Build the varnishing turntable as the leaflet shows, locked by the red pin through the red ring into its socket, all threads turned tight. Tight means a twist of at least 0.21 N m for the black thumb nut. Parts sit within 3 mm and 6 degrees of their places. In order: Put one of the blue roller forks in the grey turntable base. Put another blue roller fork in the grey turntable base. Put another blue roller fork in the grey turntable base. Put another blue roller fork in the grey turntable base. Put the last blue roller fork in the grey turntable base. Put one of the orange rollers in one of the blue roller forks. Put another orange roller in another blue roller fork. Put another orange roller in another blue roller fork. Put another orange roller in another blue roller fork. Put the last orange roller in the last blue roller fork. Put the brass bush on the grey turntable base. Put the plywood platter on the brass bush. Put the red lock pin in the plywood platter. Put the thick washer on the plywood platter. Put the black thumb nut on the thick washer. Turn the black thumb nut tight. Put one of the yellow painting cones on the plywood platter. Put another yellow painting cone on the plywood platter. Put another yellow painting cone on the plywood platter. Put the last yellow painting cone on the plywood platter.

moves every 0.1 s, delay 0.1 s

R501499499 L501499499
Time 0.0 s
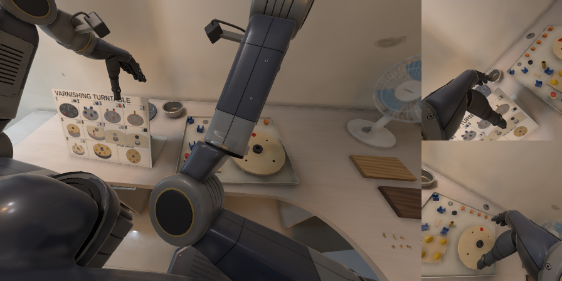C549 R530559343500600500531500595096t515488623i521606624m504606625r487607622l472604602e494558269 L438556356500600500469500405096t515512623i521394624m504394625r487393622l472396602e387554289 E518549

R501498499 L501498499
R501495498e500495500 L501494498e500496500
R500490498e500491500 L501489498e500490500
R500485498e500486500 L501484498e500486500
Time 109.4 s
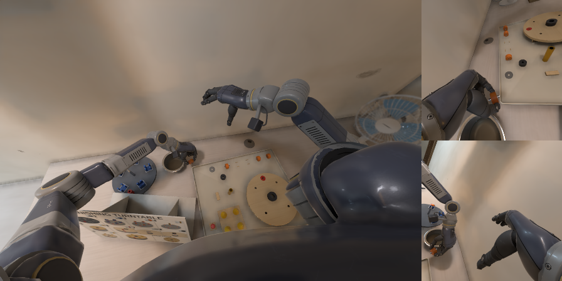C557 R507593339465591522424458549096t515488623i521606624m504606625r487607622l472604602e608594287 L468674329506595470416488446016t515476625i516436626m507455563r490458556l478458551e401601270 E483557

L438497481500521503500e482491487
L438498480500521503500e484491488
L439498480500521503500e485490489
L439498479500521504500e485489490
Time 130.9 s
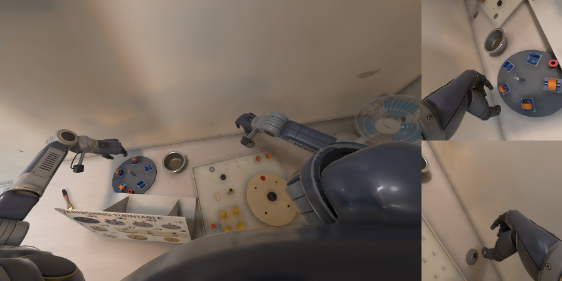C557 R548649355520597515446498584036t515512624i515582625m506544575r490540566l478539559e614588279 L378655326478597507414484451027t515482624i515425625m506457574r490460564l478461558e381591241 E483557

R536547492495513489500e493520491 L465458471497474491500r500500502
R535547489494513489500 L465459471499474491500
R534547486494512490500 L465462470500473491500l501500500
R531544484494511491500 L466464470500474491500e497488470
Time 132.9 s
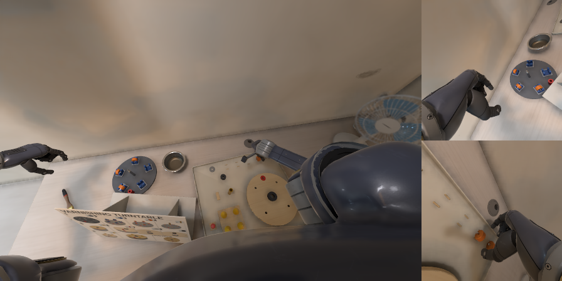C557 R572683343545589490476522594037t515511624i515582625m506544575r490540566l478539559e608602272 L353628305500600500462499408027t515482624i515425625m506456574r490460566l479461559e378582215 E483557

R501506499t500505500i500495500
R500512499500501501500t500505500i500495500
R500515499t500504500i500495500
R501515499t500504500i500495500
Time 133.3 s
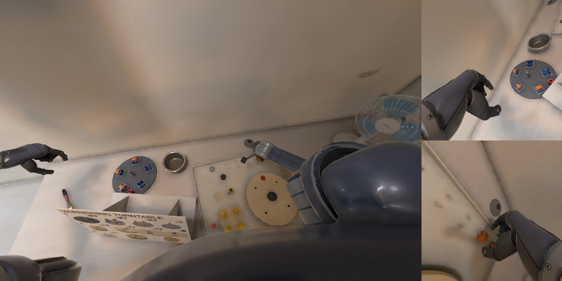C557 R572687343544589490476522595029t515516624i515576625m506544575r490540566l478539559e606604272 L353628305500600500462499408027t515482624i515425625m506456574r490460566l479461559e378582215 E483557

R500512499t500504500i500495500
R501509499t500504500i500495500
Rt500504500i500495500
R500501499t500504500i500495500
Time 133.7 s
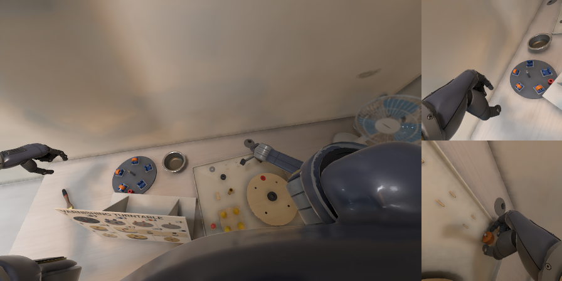C557 R572692343544589490476522595021t515521625i515570625m506544575r490540566l478539559e605606271 L353628305500600500462499408027t515482624i515425625m506456574r490460566l479461559e378582215 E483557

Rt500504500i500495500
Rt500505500i500495500
Rt500505500i500495500
Rt500503499i500497499m500500499r500500499
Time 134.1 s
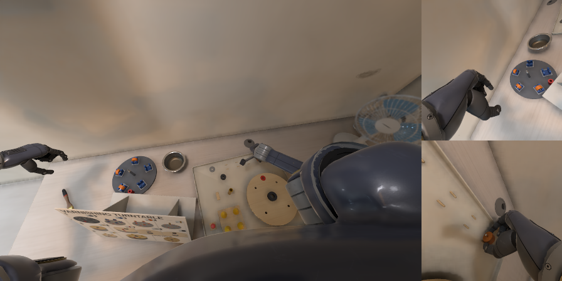C557 R572692343544589490476522595016t515524625i515566626m506544575r490540566l478539559e605606271 L353628305500600500462499408027t515482624i515425625m506456574r490460566l479461559e378582215 E483557

Rt500505498i501494498m500500497r500500497l501500498
hold
R501499500t500509498i501491498m500500497r500500497l501500497
R500493500500499500500t501511498i501490498m500500497r500500497
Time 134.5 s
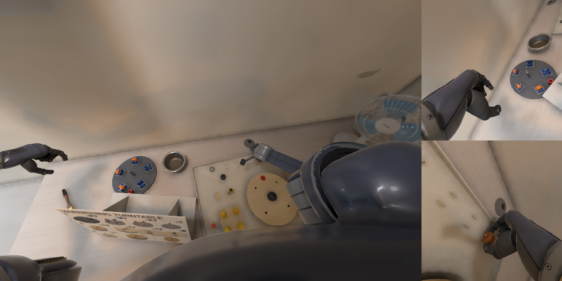C557 R572691343544589490476522595015t515524624i516565625m506544572r490540563l479539557e605606271 L353628305500600500462499408027t515482624i515425625m506456574r490460566l479461559e378582215 E483557

R497488498500498500500m500500497r500500497l500500498
R485487495500494501500t501511498m500500497r500500497l500500498
R471490491500489501500m500500497r500500497l500501498
R457491487501484502500i501489497m500500497l500501498e499499509
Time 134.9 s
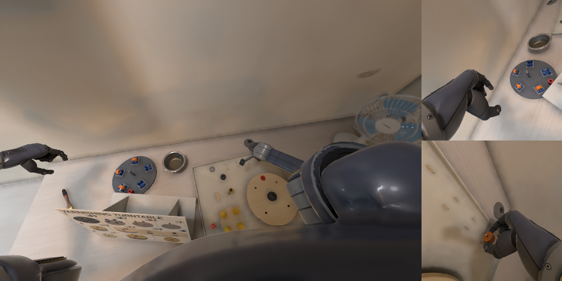C557 R563686341544590496464522591014t515525624i515565626m507544567r490540559l479540554e606604272 L353628305500600500462499408027t515482624i515425625m506456574r490460566l479461559e377582215 E483557

R448491485501480503500m500500497r500501498l500501498 L500500499
R443491483501479503500
R440492483501478503500m500501497r500501498l500501498
R440492483500477504500 L501499499
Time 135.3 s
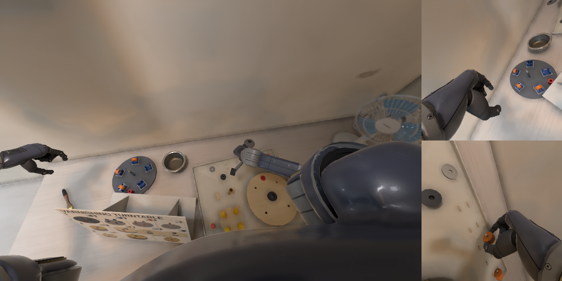C557 R541683336540591509440519578014t515525624i515565626m507544564r490541557l478541552e604606278 L353628305500600500462499408027t515482624i515425625m506456574r490460566l479461559e378582215 E483557

R440492483500477504500
R441492483500478504500r499502499
R441493483500478504500
R441493483499477504500
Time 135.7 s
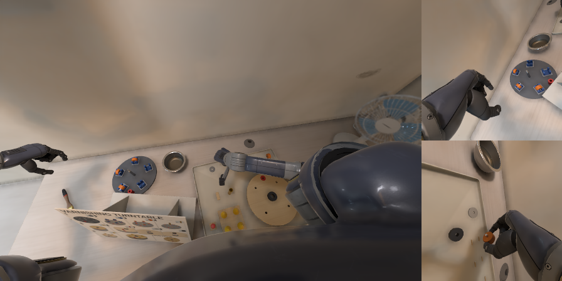C557 R514680329530593521416515552015t515525624i515565626m507545563r490543556l478542551e596609289 L353628305500600500462499408027t515482624i515425625m506456574r490460566l479461559e378582215 E483557

R441493484499477504500
R441493484499477504500
R441494484499477504500
R441494484498477504500
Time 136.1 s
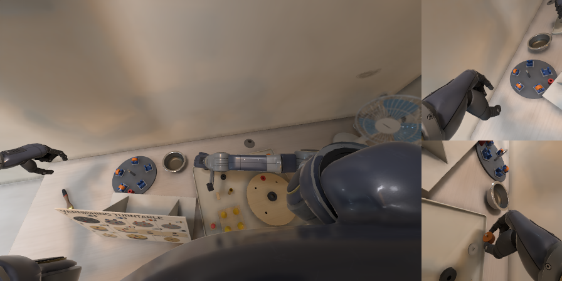C557 R487677322517595527403511520015t515525624i515565626m507545563r490543556l478542551e581612302 L353628305500600500462499408027t515482624i515425625m506456574r490460566l479461559e378582215 E483557

R441494484498478503500
R441494485498478503500e450488534
R441495485498477503500e447481534
R441495486498477503500e443477530
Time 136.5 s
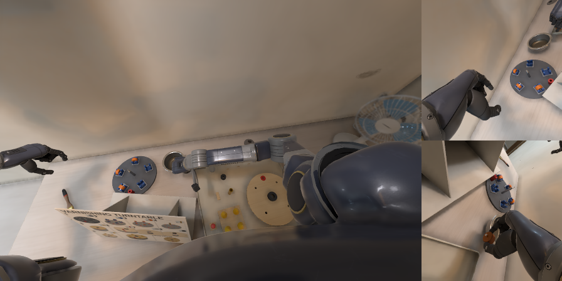C557 R461676315504596527401509486015t515525624i515565626m507545563r490543556l478542551e559607316 L353628305500600500462499408027t515482624i515425625m506456574r490460566l479461559e378582215 E483557

R441496486497477503500
R440496487497477503500
R440496488497478503500
R441497488497478503500
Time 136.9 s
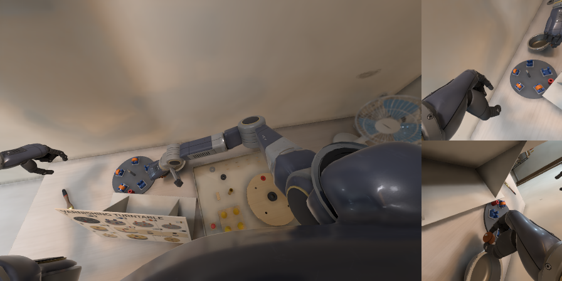C557 R434675309493597522412505453015t515525624i515565626m507545563r490543556l478542551e532598322 L353628305500600500462499408027t515482624i515425625m506456574r490460566l479461559e378582215 E483557

R443498489497479502500
R452501490497482502500
R462505491498485502500
R478510494499491501500
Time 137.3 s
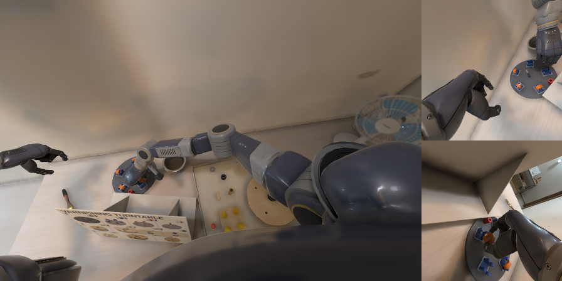C557 R412676304486598515428501430015t515525624i515565626m507545563r490543556l478542551e508598309 L354628305500600500462499408027t515482624i515425625m506456574r490460566l479461559e378582215 E483557

R492512497499496501500
R500509500
hold
hold
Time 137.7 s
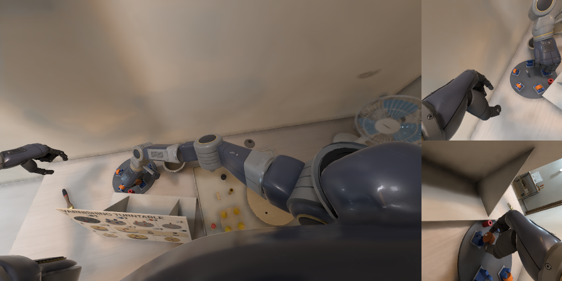C557 R409680303485598513431499428015t515525624i515565626m507545563r490543556l478542551e502599303 L354628305500600500462499408027t515482624i515425625m506456574r490460566l479461559e378582215 E483557

hold
hold
hold
R502498499
R503498499
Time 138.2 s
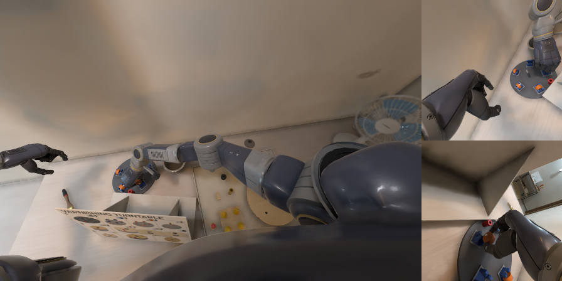C557 R409680303485598514431500428015t515525624i515565626m507545563r490543556l478542551e502599304 L354628305500600500462500408027t515482624i515425625m506456574r490460566l479461559e378582215 E483557

hold
hold
hold
R502502498500499501500
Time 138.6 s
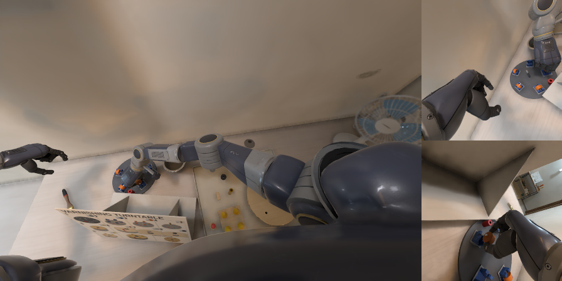C557 R410680303485598514431500428015t515525624i515565626m507545563r490543556l478542551e503599304 L354628305500600500462500408027t515482624i515425625m506456574r490460566l479461559e378582215 E483557

R502505498500498501500t500510498
R502506498
R501504499
R500502500501500501500
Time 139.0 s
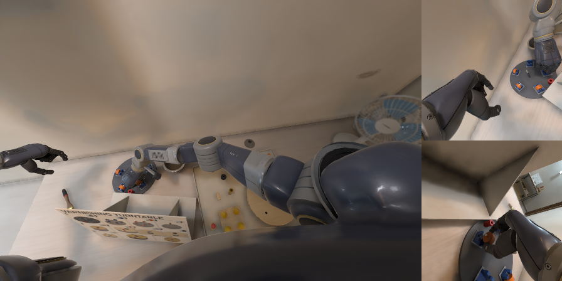C557 R410682303484598513432499426015t515525624i515565626m507545563r490543556l478542551e501600301 L354628305500600500462500408027t515482624i515425625m506456574r490460566l479461559e378582215 E483557

R500501501502500502500
R502502500506500506500
R505504498509500510500
R506506496509500510500e522511510
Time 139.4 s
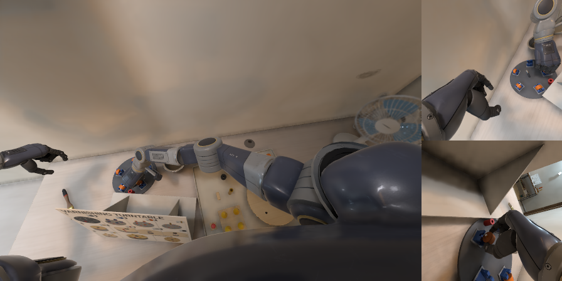C557 R409683304478596519432499426015t515525624i515565626m507545563r490543556l478542551e507603304 L354628305500600500462500408027t515482624i515425625m506456574r490460566l479461559e379582215 E483557

R505506496507500508500
R503506497
R502507498
R501505498
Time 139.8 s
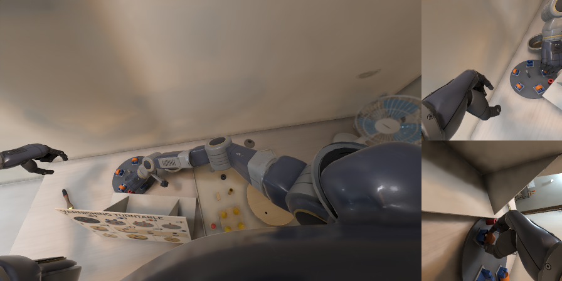C557 R410686303470591527432499426015t515525624i515565626m507545563r490543556l478542551e510606304 L354628305500600500462499408027t515482624i515425625m506456574r490460566l479461559e378582215 E483557

R501503499
R501501499
hold
hold
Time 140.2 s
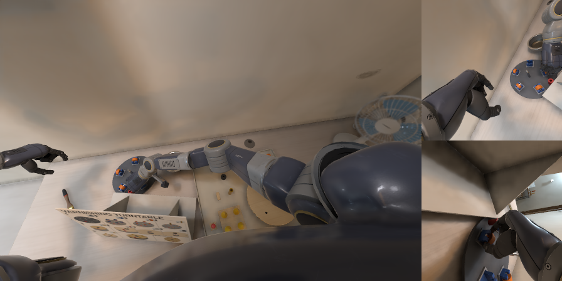C557 R410688303470591527432499426015t515525624i515565626m507545563r490543556l478542551e510606303 L354628305500600500462500408027t515482624i515425625m506456574r490460566l479461559e378582215 E483557

hold
Rt500508499i501492498
Rt500503500i500497500
R502499500t500499500i500501500
Rt500498500i500502500
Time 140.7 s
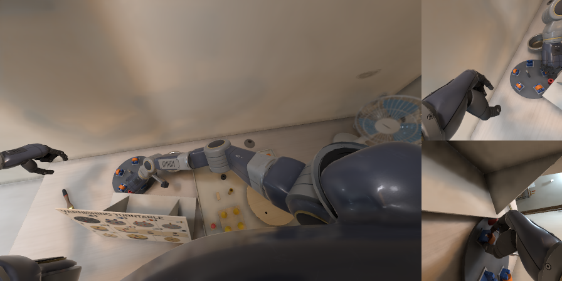C557 R410688302470591527432499426016t514524625i515566626m507545563r490543556l478542551e510606304 L354628305500600500462500408027t515482624i515425625m506456574r490460566l479461559e378582215 E483557

Rt500497500i500503500
Rt500496500i500504500
Rt500489500i500513500m500499505r500498504l500498504
Rt500489500i500514500m500499506r500499504l500499503
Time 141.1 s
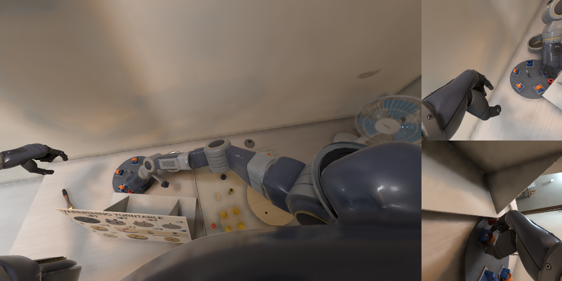C557 R410688303470592527432499426022t514520625i515570626m507545563r490543556l478542551e510606303 L354628305500600500462500408027t515482624i515425625m506456574r490460566l479461559e378582215 E483557

Rm500500506r500500505l501498506
Rt501497500m500500506r500499505l501499504
Rm500500505r500499505l500500503
Rr500499503l500500502
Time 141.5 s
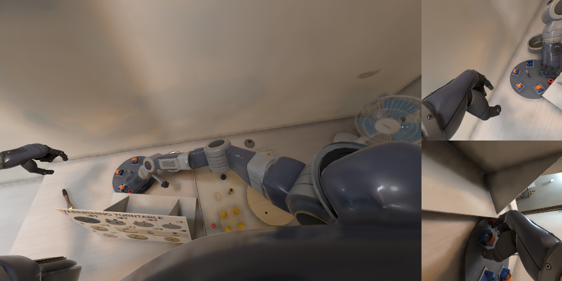C557 R410688303470592527432499426038t515511625i515583626m507544572r490541564l478539558e510606304 L354628305500600500462500408027t515482624i515425625m506456574r490460566l479461559e378582215 E483557

Rm500500502r500500502
Rl501500501
Rl501500501
R501497499
R501494499
R502486499
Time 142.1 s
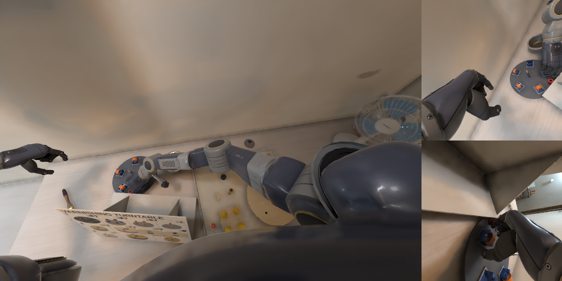C557 R410687303470592527432499426038t515511625i515583626m507544574r490541566l479539559e510606304 L354628305500600500462500408027t515482624i515425625m506456574r490460566l479461559e378582215 E483557

R502477500
R502465500
R507457500500499500500e511479527
R522455505499497498500e521477532
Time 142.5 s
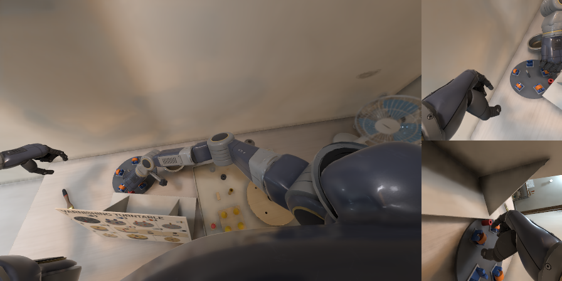C557 R411673303469591527433499426038t515511625i515583626m507544574r490541566l479539559e515600313 L354628305500600500462500408027t515482624i515425625m506456574r490460566l479461559e378582215 E483557

R538459509498495495500e532480531
R551469512497493493500e539486525
R558480514497492492500e542491519
R561489515497491492500e542494514
